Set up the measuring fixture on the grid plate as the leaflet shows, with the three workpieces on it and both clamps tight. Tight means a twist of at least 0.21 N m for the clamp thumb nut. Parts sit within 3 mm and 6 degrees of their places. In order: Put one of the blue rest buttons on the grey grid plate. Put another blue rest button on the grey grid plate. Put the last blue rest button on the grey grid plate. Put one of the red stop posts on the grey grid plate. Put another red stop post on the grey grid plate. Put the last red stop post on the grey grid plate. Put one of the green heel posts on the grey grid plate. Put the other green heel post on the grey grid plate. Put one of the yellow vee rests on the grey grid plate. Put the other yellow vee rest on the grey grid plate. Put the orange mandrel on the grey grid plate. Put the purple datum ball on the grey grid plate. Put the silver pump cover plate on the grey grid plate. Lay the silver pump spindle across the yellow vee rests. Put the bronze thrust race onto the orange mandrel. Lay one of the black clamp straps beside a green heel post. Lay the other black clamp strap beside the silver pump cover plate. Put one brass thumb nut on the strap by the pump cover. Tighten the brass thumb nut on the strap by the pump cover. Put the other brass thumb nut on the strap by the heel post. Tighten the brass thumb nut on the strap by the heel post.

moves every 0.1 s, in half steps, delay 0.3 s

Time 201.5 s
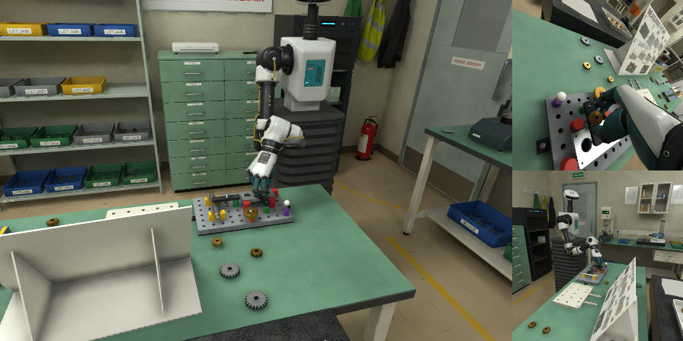C527 R508638483500600500449500414019t511529624i525563624m504564625r490543556l478542551e513626575

hold
hold
hold
hold
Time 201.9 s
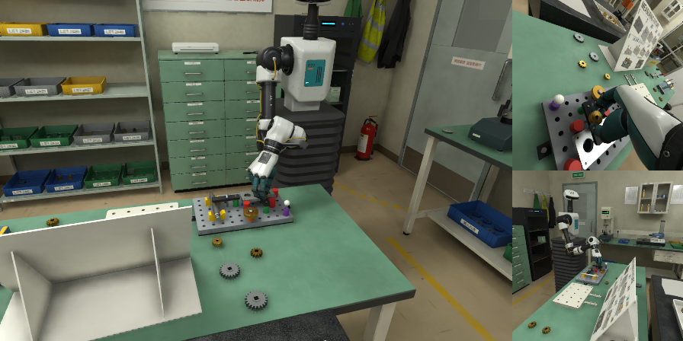C527 R508638483500600500449500414020t513529624i524564625m505564625r490543556l478542551e513626575

Rt507521493i498490497m500490496
R502494502t499500500i501500500m500499500
Rt500498500i500502500m500502500
R500494502t501496500i500504500m500504500
R502492502t501490499i500510500m500510499r500499502l500499501
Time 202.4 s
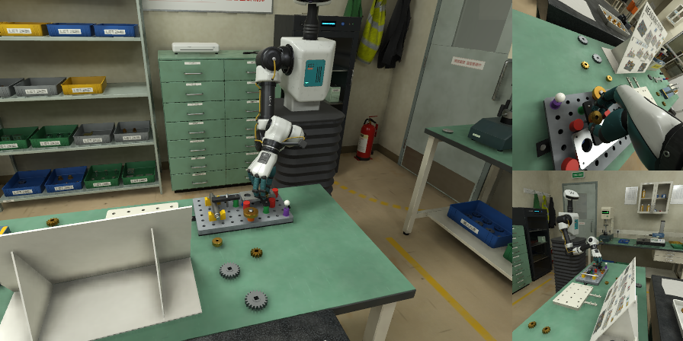C527 R508638483500600500449500414023t513527624i524565625m505566626r490543556l478542551e513626575

R502488502t501489500i499514500m501511500r501496503l501498505
R502474502t500493500i500507500m501506500r500499505l500499503
R498462498500498500500t500498500i500501500r500499503l501498503
R480466475500488500500r500501505l501498503
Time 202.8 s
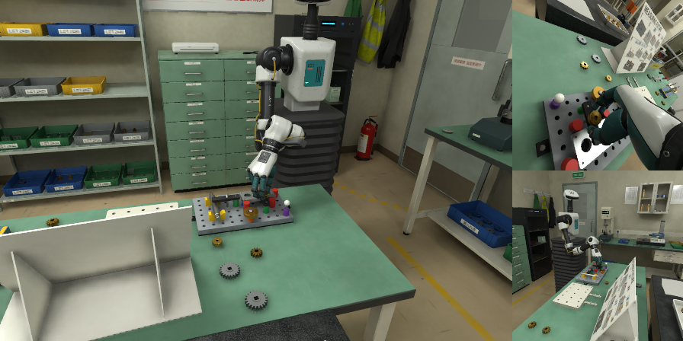C527 R508637483500600500449500414045t515517624i524577625m506576625r490540558l478540554e514626574

R459480449500478500500t500501500
R440494428500472500500r500501503
R433502419500470500500r500500502l500500501
R430506415500470500500l500500501
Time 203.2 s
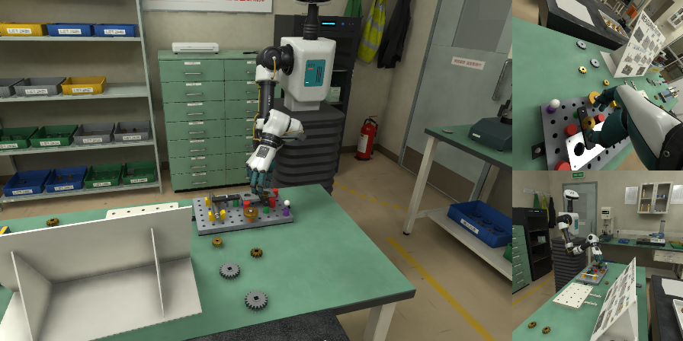C527 R503632476500600500458500409045t515517624i524576625m506576625r490541564l479538557e506624568

R432510413498470500500r500499501
R432514413498472500500r500499501l500501501
R434518417498472500500
R433524419498470500500
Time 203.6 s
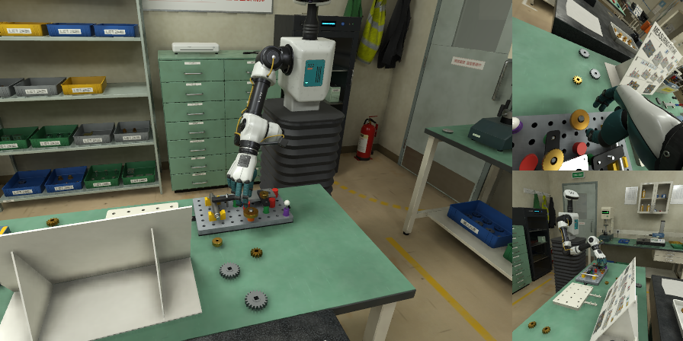C527 R488634458500600501478501402044t515517624i524576625m506576625r490541565l479538558e490615558

R438530426498470500500
R456536445498472500500
R473536466496474501500
R488530486496482501500
